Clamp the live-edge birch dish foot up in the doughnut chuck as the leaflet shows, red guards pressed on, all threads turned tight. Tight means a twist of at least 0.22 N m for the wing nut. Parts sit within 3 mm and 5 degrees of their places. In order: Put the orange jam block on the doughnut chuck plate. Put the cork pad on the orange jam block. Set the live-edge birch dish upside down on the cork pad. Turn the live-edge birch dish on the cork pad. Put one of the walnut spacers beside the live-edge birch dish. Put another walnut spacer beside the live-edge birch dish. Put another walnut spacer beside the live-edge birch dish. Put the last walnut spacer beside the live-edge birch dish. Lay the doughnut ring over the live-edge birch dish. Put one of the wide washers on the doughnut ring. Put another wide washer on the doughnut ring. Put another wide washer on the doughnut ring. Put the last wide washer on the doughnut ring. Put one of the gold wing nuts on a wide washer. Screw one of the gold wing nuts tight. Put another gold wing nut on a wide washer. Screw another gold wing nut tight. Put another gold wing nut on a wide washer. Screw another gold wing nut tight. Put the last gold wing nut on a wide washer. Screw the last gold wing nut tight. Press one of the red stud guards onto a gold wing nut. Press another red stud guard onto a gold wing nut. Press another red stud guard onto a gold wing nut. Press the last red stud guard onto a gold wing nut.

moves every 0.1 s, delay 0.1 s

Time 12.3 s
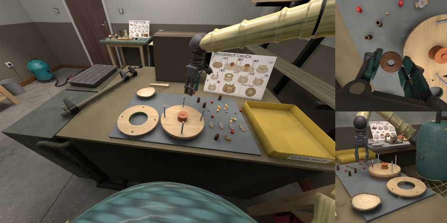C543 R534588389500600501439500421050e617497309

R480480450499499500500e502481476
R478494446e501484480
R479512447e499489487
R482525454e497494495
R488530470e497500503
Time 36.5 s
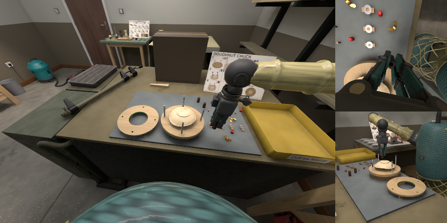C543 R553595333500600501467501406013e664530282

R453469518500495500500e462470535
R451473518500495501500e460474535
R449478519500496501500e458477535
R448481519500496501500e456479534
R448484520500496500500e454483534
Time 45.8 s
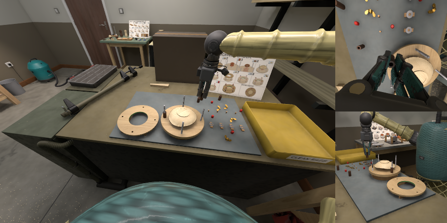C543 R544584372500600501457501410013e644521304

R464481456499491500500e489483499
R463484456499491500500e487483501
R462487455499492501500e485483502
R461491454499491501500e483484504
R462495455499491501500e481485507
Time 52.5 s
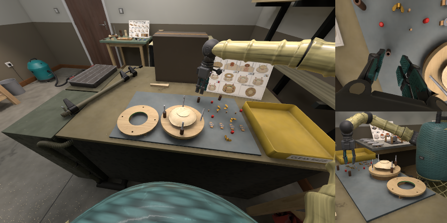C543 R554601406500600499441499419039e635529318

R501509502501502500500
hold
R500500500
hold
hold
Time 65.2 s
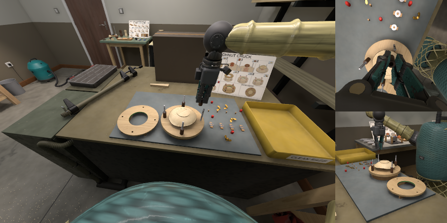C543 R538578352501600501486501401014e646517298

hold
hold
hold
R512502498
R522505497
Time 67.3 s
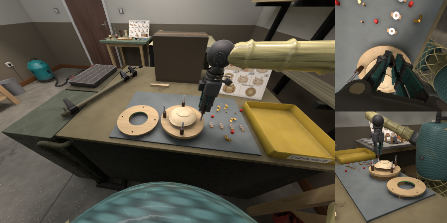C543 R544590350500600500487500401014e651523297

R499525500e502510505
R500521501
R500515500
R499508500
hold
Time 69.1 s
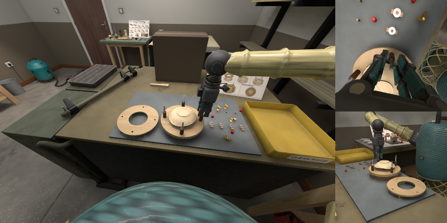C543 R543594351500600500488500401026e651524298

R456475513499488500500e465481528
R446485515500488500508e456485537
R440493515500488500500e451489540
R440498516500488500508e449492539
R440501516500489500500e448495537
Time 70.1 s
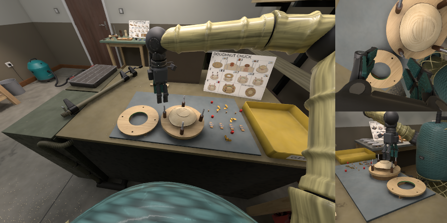C543 R487583366501600500528500404079e602514331

R442516515500489501500e446512523
R443520515501489501500e446516522
R446526515501488501500e449520520
R450532514501488501500e452523518
R461539511501488501500e462526516
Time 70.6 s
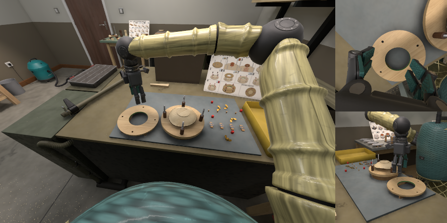C543 R457592374500600499548499412085e572522344

R473541507501489501503e475526513
R487528503501493501500e488517507
R497510501e497506502
Re502500500
hold
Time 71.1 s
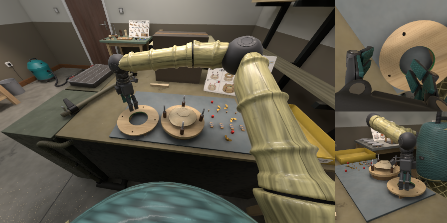C543 R444607377500600499561500421088e560531349

hold
hold
R500500500
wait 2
R500513500500500500495
R500525500e499511504
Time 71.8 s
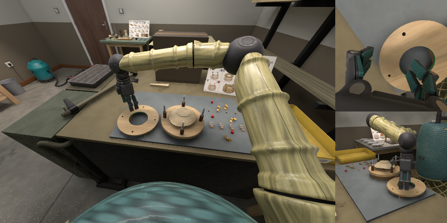C543 R445607377500600500561500421088e560531349

R500526500e499514505
R501518500e499510504
R500509499e499505502
R500503500501500500472
hold
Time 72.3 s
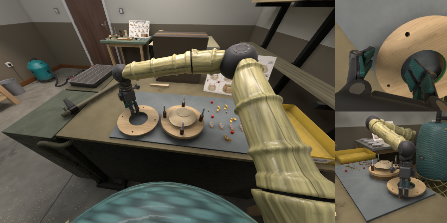C543 R445618377500600500561500421083e560537351

hold
hold
hold
hold
R501479500
R502458499e504481493
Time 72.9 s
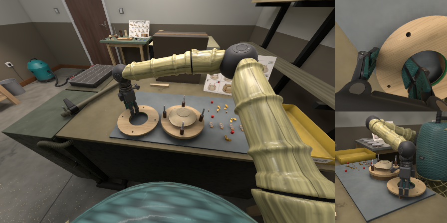C543 R445617377500600500561500421066e560536350

R504449498e505479492
R506452499e506479491
R511454499e510479491
R517455498e515480490
R525458497e521481489
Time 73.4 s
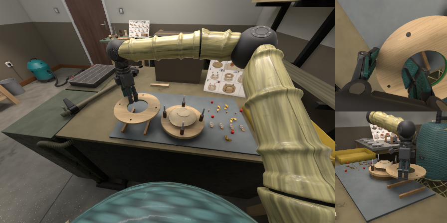C543 R449591376499600501561501421066e564525346

R530462496e526484489
R535469496e531486488
R540475495e535489488
R543481495e538493488
R545486495e540496487
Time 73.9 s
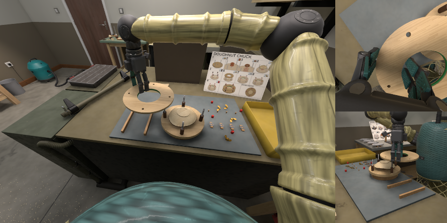C543 R467574374499600501561502421066e581517339

R547493495e541500486
R548498494e542503485
R548504494e542506486
R547510495e541509486
R544518496e538512487
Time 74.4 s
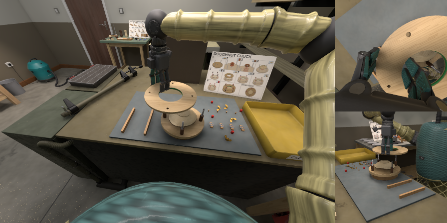C543 R493572372499600501561502421066e604517331

R538523496e533514489
R524520497e520512494
R510516498
R502512500
R501508500
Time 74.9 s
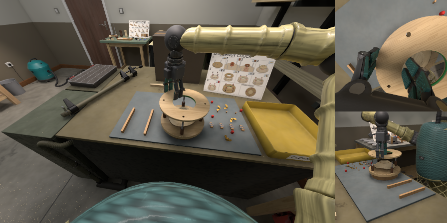C543 R507582370499600501561501421066e619523327

R501504500
R500502500
R499500500499500499500
hold
hold
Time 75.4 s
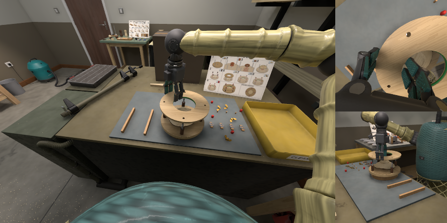C543 R507584370500600500561500421066e619524327

hold
R500503499
R499506499
R499506500499499499500
R500504500
R500503500
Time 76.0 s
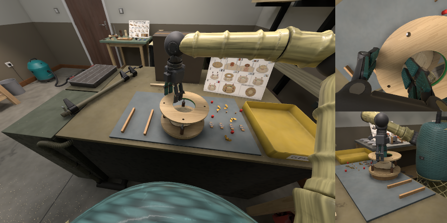C543 R507586370500600500561500421066e619524328

R500502499
R500502499
R500502500
R500502500e501505502
R499502500
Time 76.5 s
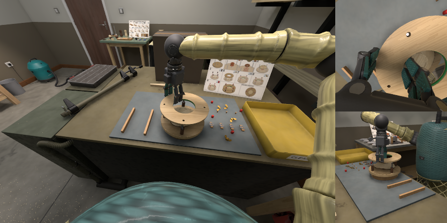C543 R507588370500600500562500421066e619525328

R499502500
hold
R500500499
hold
hold
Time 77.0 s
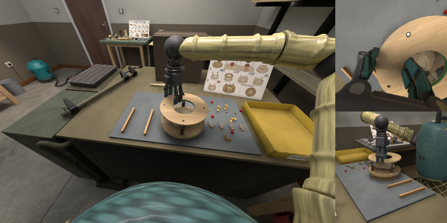C543 R507589370500600500562500421066e619526328

hold
R500507500
R500514500
R500517500
R499516500
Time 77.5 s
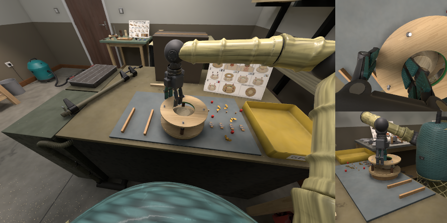C543 R507593370500600500562499421066e619527329

R499512500e502507503
R500508500e501507503
hold
hold
hold
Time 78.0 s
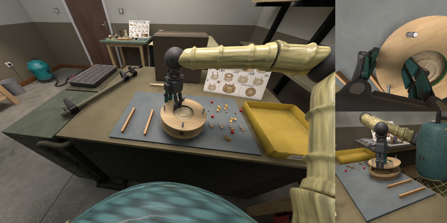C543 R507599370500600500562500421066e619530330

hold
R499500500500500500510
R499500501500500500508
hold
hold
hold
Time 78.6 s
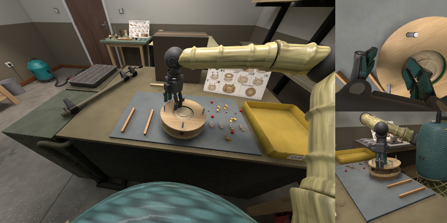C543 R507599371500600500562500421074e619530330

hold
hold
R502479499500497500497
R507459497500494500491e506485489
R518452493500490500500e516486483
R529457490500487500495e525491478
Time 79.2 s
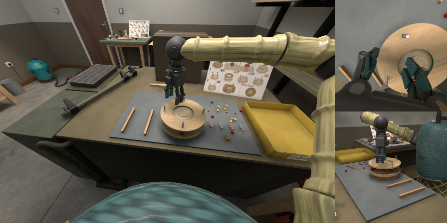C543 R509587370500600500567500425065e621527328

R539464488500487500500e532496474
R544471486500487500495e535500471
R548479485500487500500e538505469
R550488484500487499496e539510468
R551499484500487499500e539515467
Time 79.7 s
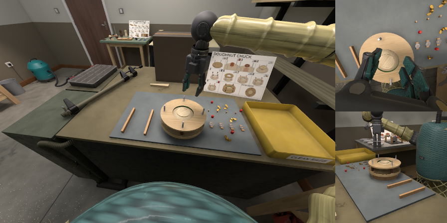C543 R532572363499600501583501444051e638526313

R550510484499487499495e538521468
R546523486499487499500e536526470
R539534488500487499500e531529474
R530544491500488499500e526530479
R522548493500489500500e520529484
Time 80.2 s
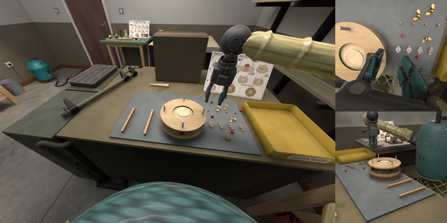C543 R556582355500600501594501466045e658538297

R515548495499490500500e514526490
R509547497500490499497e509522495
R505545498500491499497e507522498
R503541498500492500500
R502525499
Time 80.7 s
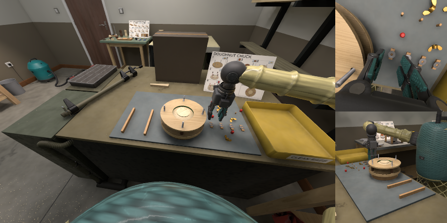C543 R562608353500600500599500484042e665552292

R501508500
hold
hold
hold
R499511499500499500493
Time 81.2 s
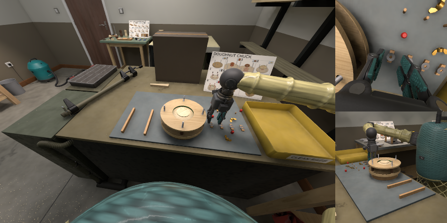C543 R562612353500600500599500486042e666554291

R498521499
R499521500
R500515500e500509502
R499507499
R499502500500500500482
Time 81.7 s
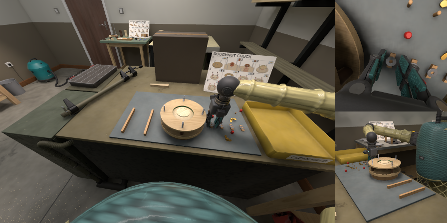C543 R562621353500600500599500487035e666558292

hold
R500500500
hold
hold
hold
R497475500
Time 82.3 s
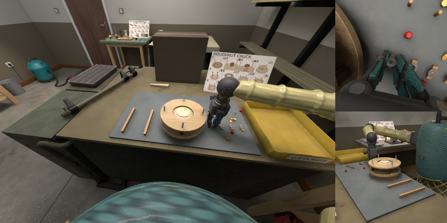C543 R562621353500600500599500487021e666558292

R495450500e496479500
R491439499e493476503
R487441499e489473507
R479443500e484470513
R471445499e479469518
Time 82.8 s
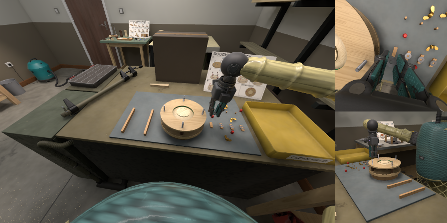C543 R558595353499600500599501487021e663548293

R462453498e473469523
R454460499e468470528
R447470499e463472532
R443480498e459474533
R440491498e456479534
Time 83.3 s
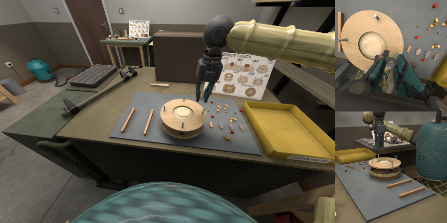C543 R534573352500600500599500487021e648532306

R439500498e454484534
R440509498e454490533
R443516498e455495531
R455521499e465500525
R469523499e476505518
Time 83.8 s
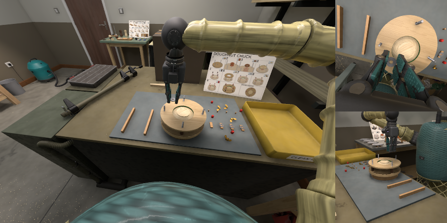C543 R503576351501600500599499487021e622523325

R481520500
R488514500
R492508500
R495505499
hold
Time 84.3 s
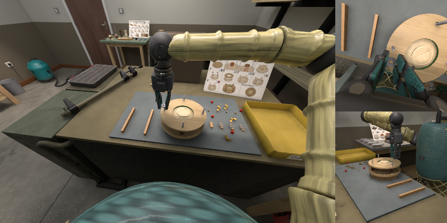C543 R495584351500600500599500487021e613524331

hold
hold
R502501513
R504503523e501508504
R503506517
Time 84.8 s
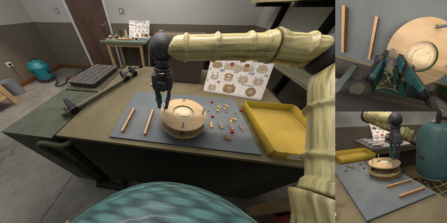C543 R495585354500600500599500487021e613525332

R501507506
R500505499
R500504499
R500503500
R499503500
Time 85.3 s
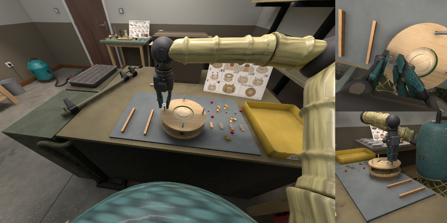C543 R496588357500600500599500487021e613528333

R499503500
R500503500
hold
hold
hold
R499507500
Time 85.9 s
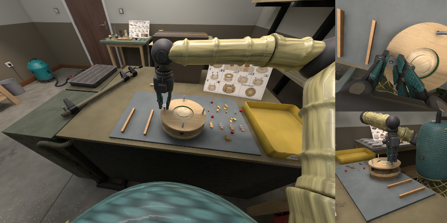C543 R496589357500600500599500487021e613528333

R499514500
R500517500e501510504
R500515500e501510504
R500509500
hold
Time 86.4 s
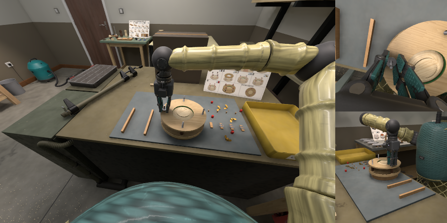C543 R495596357500600500599500487021e613532334

hold
R500500500500500500512
hold
hold
hold
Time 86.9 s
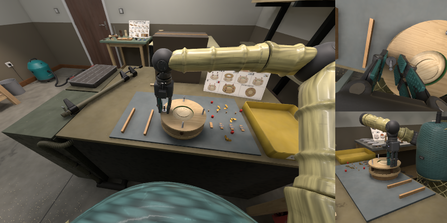C543 R496597357500600500599500487033e613532334

hold
hold
R502479499
R508459499500500500503e506483488
R525456497e521486480
R543467497500500500504e537495474
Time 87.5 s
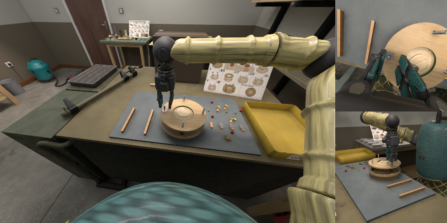C543 R498585357500600500599500487036e615527332

R555477497e545500469
R559485495e548505466
R560491495e548510464
R561496495500500499503e546513463
R561502496e544517462
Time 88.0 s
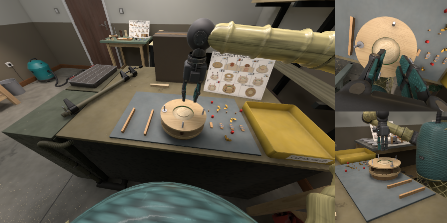C543 R528576355499600501599501487039e638529315

R561507495e542520461
R559514495e539523461
R557521496499500499503e536524461
R553530496e532527463
R547537497e528528466
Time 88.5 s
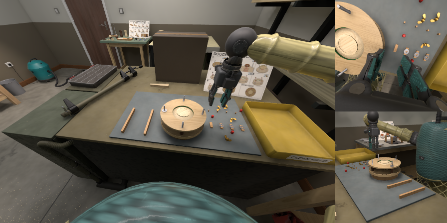C543 R560583352499600500599501487043e661540294

R536544497e522528473
R527549498e516527480
R517550499e511523487
R510545499e507518492
R504527499e504511496
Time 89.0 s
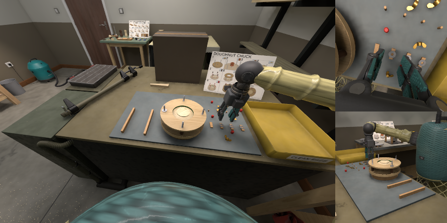C543 R576608351500600499599500487043e672554280

R501509499
hold
R499499500
hold
hold
R499499500
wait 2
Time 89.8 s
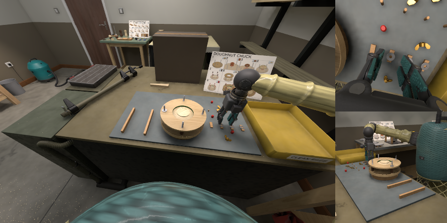C543 R576612351500600500599500487043e673557279

R498511500500501500492
R498521500
R499521500
R500515500
R499508500
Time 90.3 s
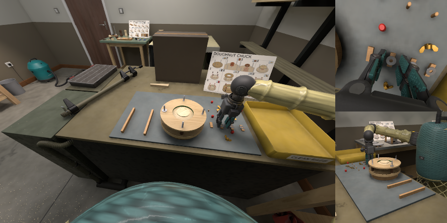C543 R576620351500600500599500487035e673559280

R499502500501500500482
hold
hold
hold
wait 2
R497478499e499495501
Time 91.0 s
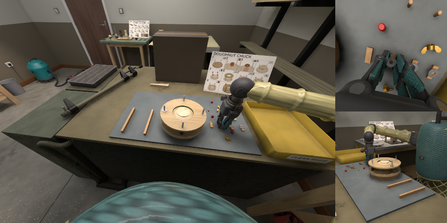C543 R576621351500600500599500487021e673560280

R494456497e497487502
R487447494e493479506
R480449491e490476510
R474453489e486474515
R468457486e485473517
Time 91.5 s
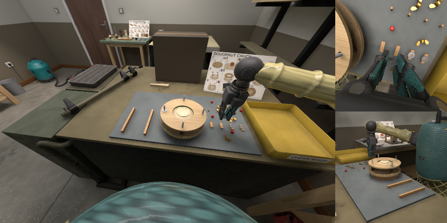C543 R570598348500600501599500486021e671552282

R462462483e481473521
R458467481e479474523
R455473480e476474525
R452477479e473473526
R451483478e471473526
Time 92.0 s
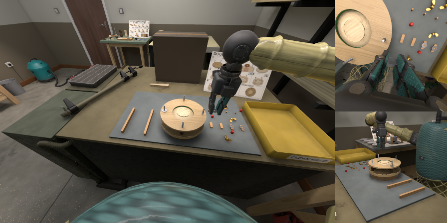C543 R548580338500600501599500486021e660538293

R450488477e468474527
R449495477499499501500e466477529
R451503478e465481529
R462512484e472490524
R475518489
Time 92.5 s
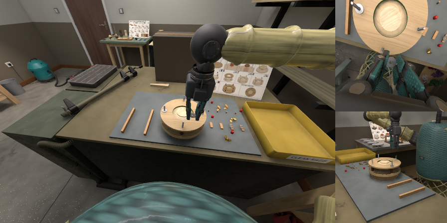C543 R522577326501600501599499487021e643524308

R485517493
R490513495
R494508497
R496504498
R498502499
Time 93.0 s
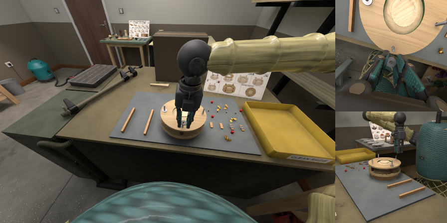C543 R516584323500600500599500487021e636523314

hold
hold
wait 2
R501502512
R503505522e501510505
R503508517
